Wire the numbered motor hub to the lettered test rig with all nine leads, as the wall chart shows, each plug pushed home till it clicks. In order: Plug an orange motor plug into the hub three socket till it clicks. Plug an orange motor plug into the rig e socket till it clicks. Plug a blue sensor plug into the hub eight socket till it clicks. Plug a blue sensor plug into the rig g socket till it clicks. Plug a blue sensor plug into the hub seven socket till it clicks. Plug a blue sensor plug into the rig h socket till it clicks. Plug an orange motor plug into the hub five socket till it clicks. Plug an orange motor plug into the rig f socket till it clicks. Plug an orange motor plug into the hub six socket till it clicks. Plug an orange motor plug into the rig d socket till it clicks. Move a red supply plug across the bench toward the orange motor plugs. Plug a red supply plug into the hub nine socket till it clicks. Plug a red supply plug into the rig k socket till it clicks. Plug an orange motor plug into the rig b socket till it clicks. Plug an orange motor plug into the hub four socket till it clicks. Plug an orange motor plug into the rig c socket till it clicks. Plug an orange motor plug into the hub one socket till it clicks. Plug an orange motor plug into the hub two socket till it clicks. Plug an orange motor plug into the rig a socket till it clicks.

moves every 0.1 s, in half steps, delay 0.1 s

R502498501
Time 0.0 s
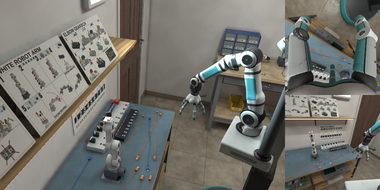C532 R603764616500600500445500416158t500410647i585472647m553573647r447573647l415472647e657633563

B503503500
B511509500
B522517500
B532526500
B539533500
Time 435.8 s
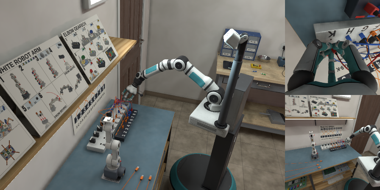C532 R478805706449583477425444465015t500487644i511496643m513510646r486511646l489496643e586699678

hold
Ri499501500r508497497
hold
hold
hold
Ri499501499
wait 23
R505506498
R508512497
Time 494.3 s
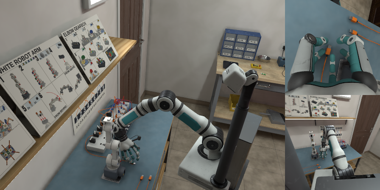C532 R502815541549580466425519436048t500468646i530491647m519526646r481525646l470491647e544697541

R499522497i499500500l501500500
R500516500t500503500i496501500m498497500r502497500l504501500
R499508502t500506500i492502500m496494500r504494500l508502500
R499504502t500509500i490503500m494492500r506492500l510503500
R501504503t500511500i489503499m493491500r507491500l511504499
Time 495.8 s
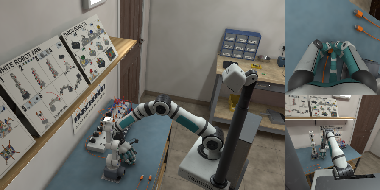C532 R499821541550579465425519436011t500488645i510497644m507510644r494515646l485490646e541703542

R501486503501500503500
R499470502504500506500
R497458503508500512500
R492454503511500517500
R492460503511500517500
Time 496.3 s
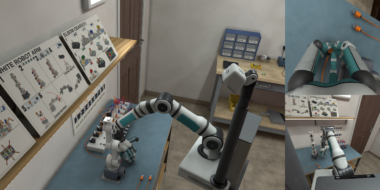C532 R497814542543585470424516437011t500488645i510497644m507510644r494515646l485490646e546694540

R495470502508500512500
R497484501504500506500
hold
R502498501
hold
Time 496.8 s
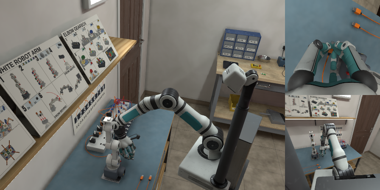C532 R496810543538588473423515438011t500488645i510497644m507510644r494515646l485490646e548690539

hold
R498488506503498503500
R493476512503496508500
R486462518503494514500
R481452527505492519500
R474440533508490523500
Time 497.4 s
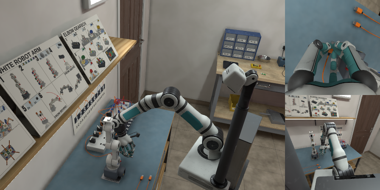C532 R493804546532592477424510436011t500488645i510497644m507510644r494515646l485490646e553685538

R469430535511490526500
R466424538513488528500
R467420541513488528500
R467420541513490528500
R465422540513490528500
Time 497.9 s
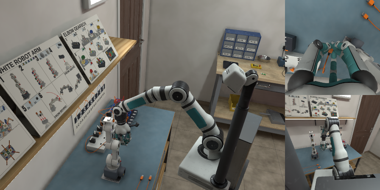C532 R483785556510599489430499428011t500488645i510497644m507510644r494515646l485490646e564674536

R465422540513490528500
R467420541514492529500
R469420542514494529500
R470420540514492529500
R471422542514492531500
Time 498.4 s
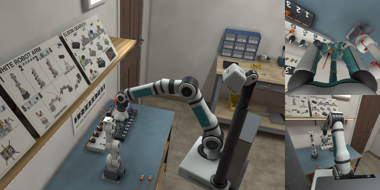C532 R473764568484599501438491422011t500488645i510497644m507510644r494515646l485490646e575667535

R473422543512494530500
R474420544512496530500
R474420544514496531500
R481422544514496529500
R483426545513498528500
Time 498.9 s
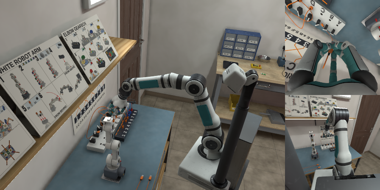C532 R464743580457589512446484418011t500488645i510497644m507510644r494515646l485490646e584663534

R487434540510498525500
R491446535509498521500
R494456526506500517500
R499468519504502512500
R502482511503500508500
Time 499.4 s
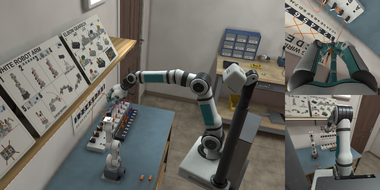C532 R460727590440578518450481416011t500488645i510497644m507510644r494515646l485490646e588661534

hold
hold
hold
hold
hold
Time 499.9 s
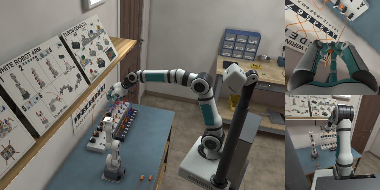C532 R460726590438577518451481415011t500488645i510497644m507510644r494515646l485490646e589661534

hold
hold
hold
hold
R507496516
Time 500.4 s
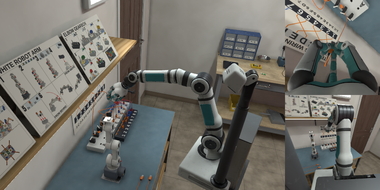C532 R460726590438577518451481415011t500488645i510497644m507510644r494515646l485490646e589661534

R511496532
R518496543
R519494546499500502500
R518484541
R519472533500500504500
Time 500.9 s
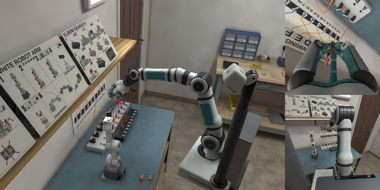C532 R463725599438576518451480415011t500488645i510497644m507510644r494515646l485490646e588661537

R520460521502500507500
R520454510502500507500
R519452501502502505500
R519452496502502505500
R520452493502500505500
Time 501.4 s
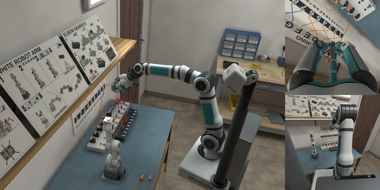C532 R467713603434572520451479415011t500488644i510497644m507510644r495515646l485490646e594659535

R523454492502500505500
R525454490500500506500
R525456490500500506500
R520464493
R516472493501500503500
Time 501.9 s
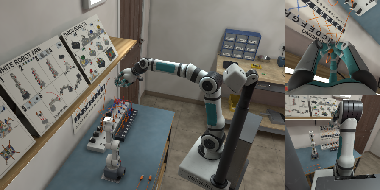C532 R473702600430569520452477415011t500488644i510497644m507510644r495515646l485490646e601657530

R510484497
hold
hold
R504498500
hold
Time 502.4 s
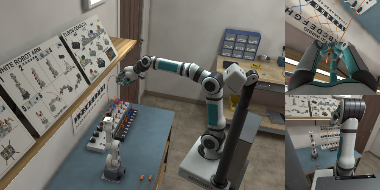C532 R474700600430568521453477415011t500488644i510497644m507510644r495515646l485490646e602657530

hold
hold
hold
hold
hold
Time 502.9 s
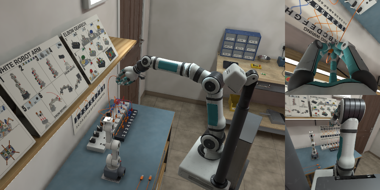C532 R474700600430568521453477415011t500488644i510497644m507510644r495515646l485490646e602657530

hold
hold
hold
hold
hold
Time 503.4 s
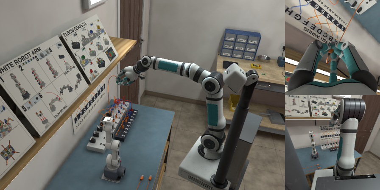C532 R474700600430568521453477415011t500488644i510497644m507510644r495515646l485490646e602657530

hold
hold
hold
hold
hold
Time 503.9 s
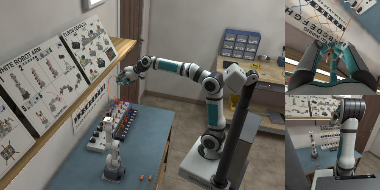C532 R474700600430568521453477415011t500488644i510497644m507510644r495515646l485490646e602657530

hold
hold
hold
hold
hold
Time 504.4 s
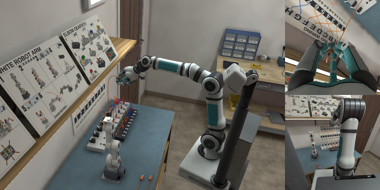C532 R474700600430568521453477415011t500488644i510497644m507510644r495515646l485490646e602657530

hold
hold
hold
hold
hold
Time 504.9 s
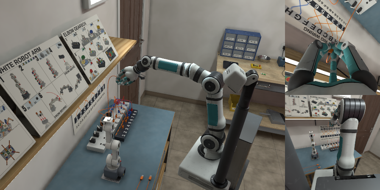C532 R474700600430568521453477415011t500488644i510497644m507510644r495515646l485490646e602657530

hold
hold
hold
hold
hold
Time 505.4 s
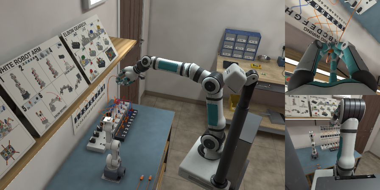C532 R474700600430568521453477415011t500488644i510497644m507510644r495515646l485490646e602657530

hold
hold
hold
hold
hold
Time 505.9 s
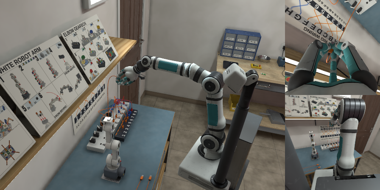C532 R474700600430568521453477415011t500488644i510497644m507510644r495515646l485490646e602657530

hold
hold
R509496499502496501500
R515492495502494501500
R520490493502494501500
R521490491504492500500
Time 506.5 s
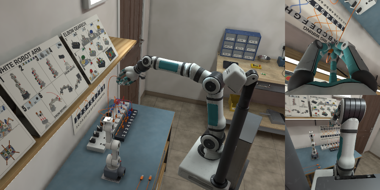C532 R475699599429568519455478413011t500488644i510497644m507510644r495515646l485490646e604656529

R523490490504490500500
R527490487503490499500
R527490485503488497500
R530490484505488498500
R530494484505486498500
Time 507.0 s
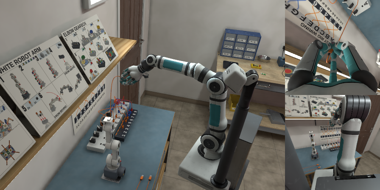C532 R481697595429569515464482409011t500488644i510497644m507510644r495515646l485490646e609656525

R531494482505486498500
R530496484503486497500
R528496483503486497500
R528498483505486498500
R528500483505486498500
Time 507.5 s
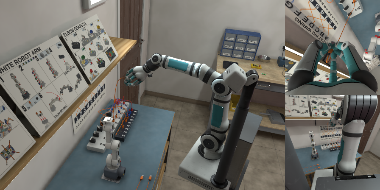C532 R488696590429570509476487404011t500488644i510497644m507510644r495515646l485490646e614655522

R528502483506486496500
R526502482504486495500
R526502482503484497500
R524504483505484498500
R524504483505486498500
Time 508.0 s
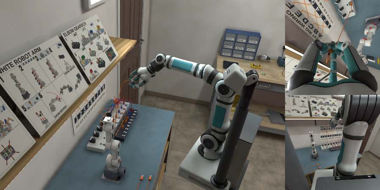C532 R496697585430571502490493401011t500488644i510497644m507510644r495515646l485490646e618655518

R525504484503486497500
R525506484503486497500
R524508483505486498500
R524510482505486498500
R524510483503486497500
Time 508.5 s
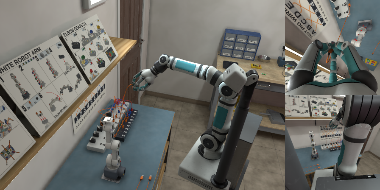C532 R501699580432573497502497400011t500488644i510497644m507510644r495515646l485490646e622655515

R521512485503486497500
R520514486505486498500
R520516486505488498500
R518516488503490497500
R512518492503492499500
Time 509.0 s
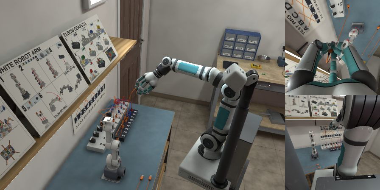C532 R507704575434575492514502401011t500488644i510497644m507510644r495515646l485490646e624656513

R508516495503494499500
R506512496
R505510498
hold
hold
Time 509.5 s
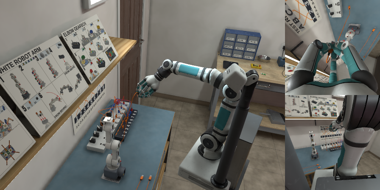C532 R508708574435576490518503402011t500488644i510497644m507510644r495515646l485490646e625656512

R501498503502500501500
hold
R502500501
hold
hold
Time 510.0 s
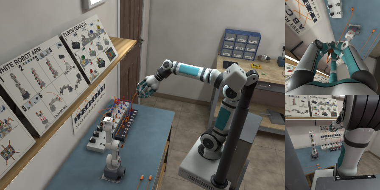C532 R508708574435575491518504402011t500488644i510497644m507510644r495515646l485490646e625656512

R502498501
hold
hold
hold
hold
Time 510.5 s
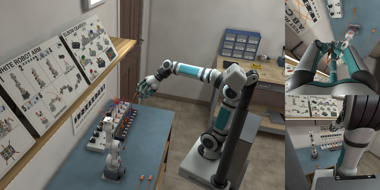C532 R508708574435575491518504402011t500488644i510497644m507510644r495515646l485490646e625656512

hold
hold
hold
hold
hold
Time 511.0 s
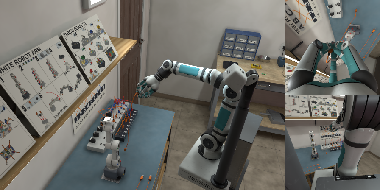C532 R508708574435575491518504402011t500488644i510497644m507510644r495515646l485490646e625656512

hold
hold
hold
hold
hold
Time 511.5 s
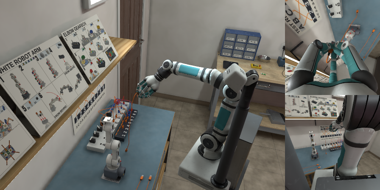C532 R508708574435575491518504402011t500488644i510497644m507510644r495515646l485490646e625656512

hold
hold
hold
hold
hold
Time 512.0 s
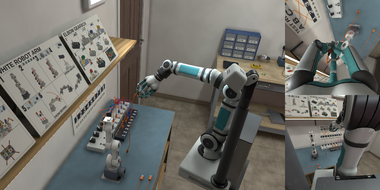C532 R508708574435575491518504402011t500488644i510497644m507510644r495515646l485490646e625656512

hold
hold
hold
hold
hold
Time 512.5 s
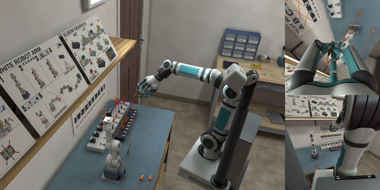C532 R508708574435575491518504402011t500488644i510497644m507510644r495515646l485490646e625656512

hold
hold
hold
hold
hold
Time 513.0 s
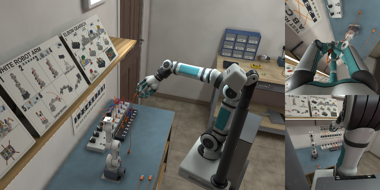C532 R508708574435575491518504402011t500488644i510497644m507510644r495515646l485490646e625656512

hold
hold
hold
hold
hold
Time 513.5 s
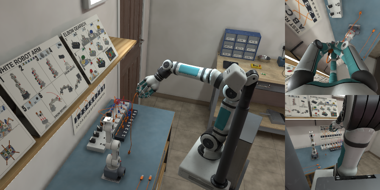C532 R508708574435575491518504402011t500488644i510497644m507510644r495515646l485490646e625656512

hold
hold
hold
hold
hold
